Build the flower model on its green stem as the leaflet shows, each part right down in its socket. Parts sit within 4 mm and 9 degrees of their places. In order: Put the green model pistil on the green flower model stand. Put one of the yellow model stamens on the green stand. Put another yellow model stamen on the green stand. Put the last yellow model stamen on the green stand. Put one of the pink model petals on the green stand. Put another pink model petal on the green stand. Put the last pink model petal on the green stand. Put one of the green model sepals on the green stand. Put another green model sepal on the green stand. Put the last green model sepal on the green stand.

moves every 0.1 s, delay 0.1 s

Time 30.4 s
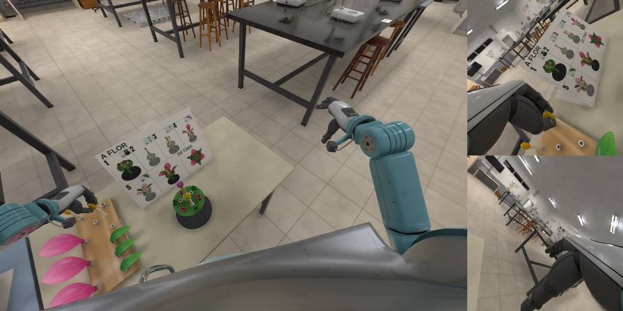C553 R574597356498588547495452588096t515488623i521606624m504606625e595603252 L384642304499600503519503402008t515467625i521443626m504445625e370560218 E487553

L564478508
L564478509500499500500e510522522
L564478508500499500500e514525528
L563478508500498500500e520530534
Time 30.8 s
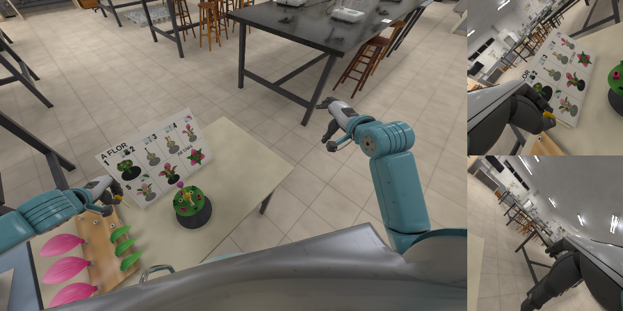C553 R574597356498588548495452588096t515488623i521606624m504606625e595603252 L408634308499600504520504402008t515467625i521443626m504445625e373566223 E487553

L563479508e525532538
L561481509499499500500
L555490508499499500500
L547502507
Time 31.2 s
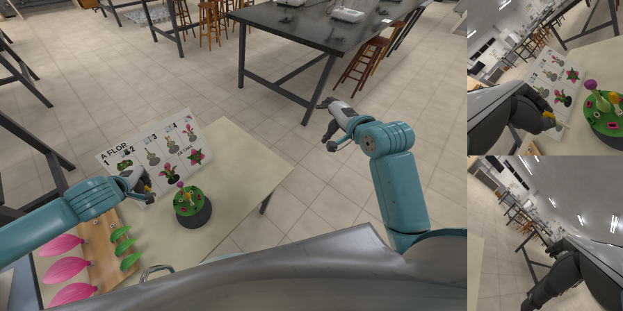C553 R574597356498588547495452588096t515488623i521606624m504606625e595603252 L437624312499600503523504403008t515467625i521443626m504445625e386582243 E487553

L533515505
L519522503
L508521501
L503514500
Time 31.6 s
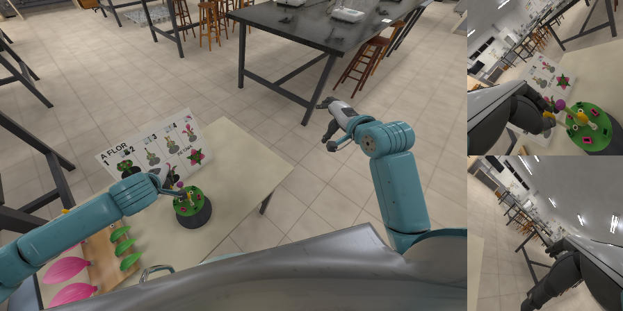C553 R574597356498588547495452588096t515488623i521606624m504606625e595603252 L449630313499600503523503403008t515467625i521443626m504445625e395589247 E487553

L500507500
hold
hold
hold
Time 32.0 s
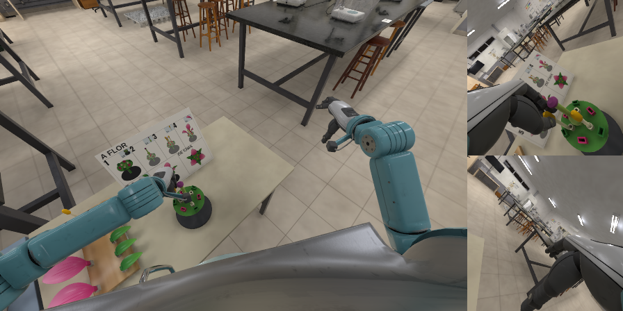C553 R574597356498588547495452588096t515488623i521606624m504606625e595603252 L450633314499600503523503403008t515467625i521443626m504445625e395589246 E487553

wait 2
L500501501501500499500
L500502501502500498500
L500504501e497498498
L500506500501500499500
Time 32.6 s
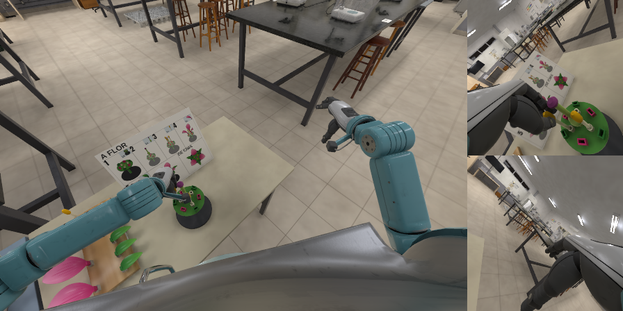C553 R574597356498588548495452588096t515488623i521606624m504606625e595603252 L450633314501600505523505403008t515467625i521443626m504445625e395589245 E487553

L500509500
L501511500
L500511500
L500507500
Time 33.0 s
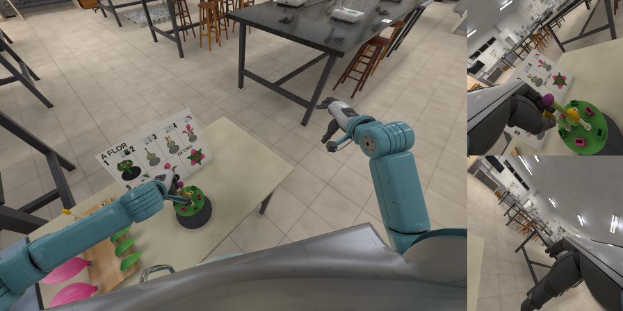C553 R574597356498588547495452588096t515488623i521606624m504606625e595603252 L450637314501600505523505403008t515467625i521443626m504445625e395590245 E487553

hold
hold
Lt501491497i500508497m500502499
Lt500497499i500503499m500501500
Lt500501500i500499500m500499500
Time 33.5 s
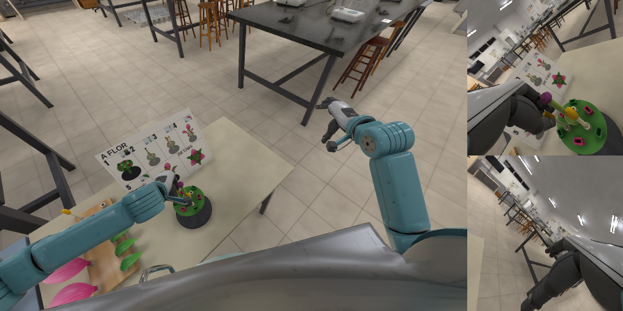C553 R574597356498588547495452588096t515488623i521606624m504606625e595603252 L450638314501600505523505403008t515467624i521443626m504445625e395590244 E487553

Lt500501500i499498500m500498500
Lt500501500i499498500m500498500
Lt500502500i500498500m500497500
Lt501505500i500493500m500493500
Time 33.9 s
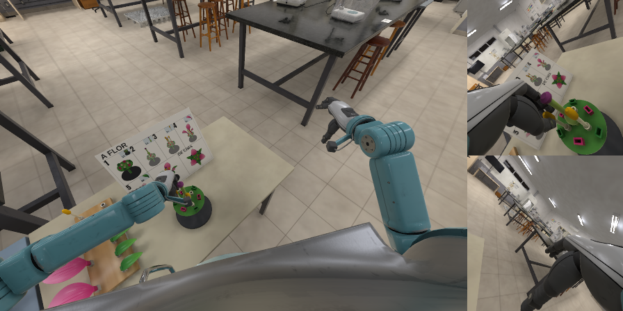C553 R574597356498588547495452588096t515488623i521606624m504606625e595603252 L450638314501600505523505403012t514469625i520441626m504443625e395590244 E487553

Lt501508500i500490499m500489500
Lt501505500i500492499
Lt500502500
hold
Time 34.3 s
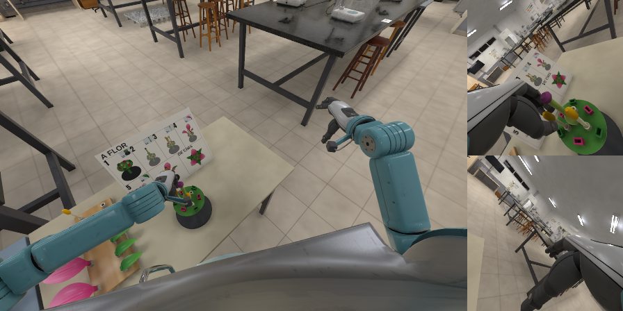C553 R574597356498588547495452588096t515488623i521606624m504606625e595603252 L450638314501600505523505403028t515475625i520432625m503433625e395590244 E487553

Li501500500
L500499500m501500500
L500494500
L500486500
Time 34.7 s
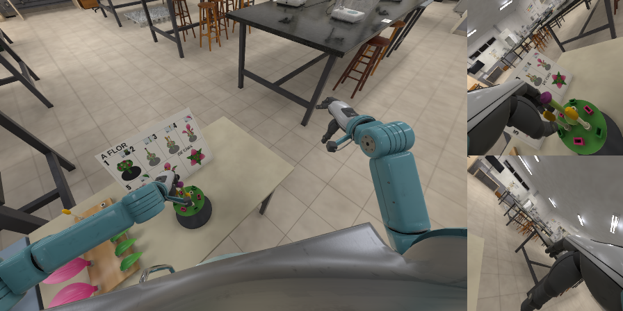C553 R574597356498588547495452588096t515488623i521606624m504606625e595603252 L450638314501600505523505403029t515475625i521431625m504431625e395590244 E487553

L500473499
L497464499
L486467499500498500500
L472478498499496500500e480482495
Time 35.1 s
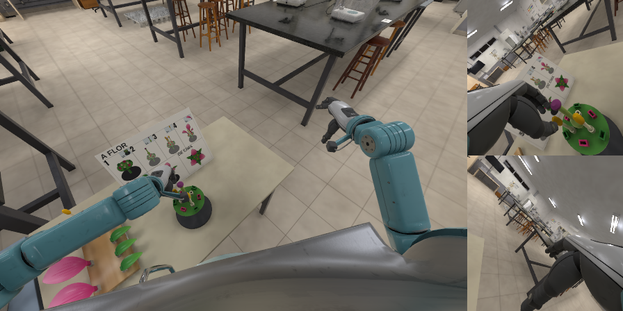C553 R574597356498588548495452588096t515488623i521606624m504606625e595603252 L449626314501600506523505403029t515475625i521431625m504431625e392586246 E487553

L454495496499495500500e471478480
L440508496500493500500e468476468
L433517494500492500500e470475463
L431518494500492500500e475473465
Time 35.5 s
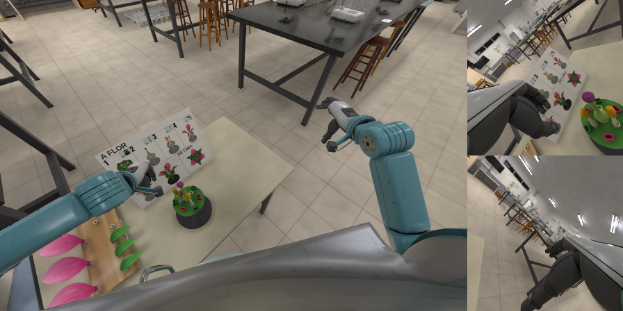C553 R574597356498588547495452588096t515488623i521606624m504606625e595603252 L428625312501600505532504405029t515475625i521431625m504431625e380576234 E487553

L430518495499492501500e479473469
L430518495499492501500e484475474
L430519494500492501500e488478479
L431518494500492500500
